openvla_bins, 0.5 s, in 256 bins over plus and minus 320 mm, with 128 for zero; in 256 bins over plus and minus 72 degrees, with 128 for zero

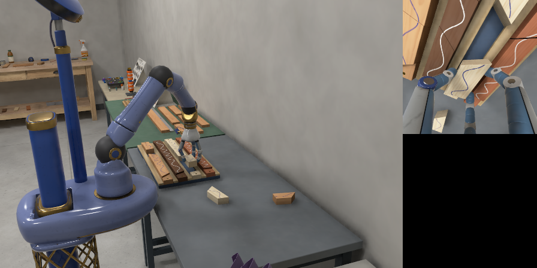R -47 112 1933, 3 95 30, 94 -13 30, 60, tips 0 -37 151, 34 20 151, -32 19 151. Base. Camera 807, -3 -95 -32

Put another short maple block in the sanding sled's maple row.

128 134 130 128 128 128 80 128 128 128 128 128 128 128 128 128 128 128 128
